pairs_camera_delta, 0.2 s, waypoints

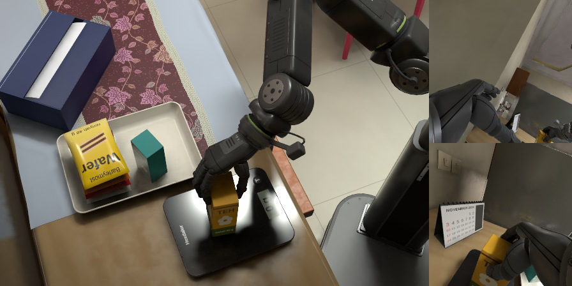R 13 90 959, -7 81 58, -96 11 -26, 40, tips 13 11 105, 17 64 105, 3 64 105, -10 63 102, -23 74 92. L 529 142 790, -93 -22 28, 36 -55 75, 81, tips 13 10 103, 18 -89 104, 3 -89 105, -11 -90 102, -24 -88 86. Camera 1024, 0 -50 -86

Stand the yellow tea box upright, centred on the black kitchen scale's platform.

R: position x=+0 y=+2 z=+5 rotation rx=+0.1 ry=+0.2 rz=-0.7 grip=-15 thumb thumb_x=+1 thumb_y=+15 thumb_z=-2 index index_x=+0 index_y=-10 index_z=-2 middle middle_x=+0 middle_y=-4 middle_z=+0 ring ring_x=+0 ring_y=-2 ring_z=-1 little little_x=+0 little_y=+2 little_z=-1 | L: position x=+0 y=-1 z=+0 rotation rx=+0.0 ry=-0.1 rz=+0.0
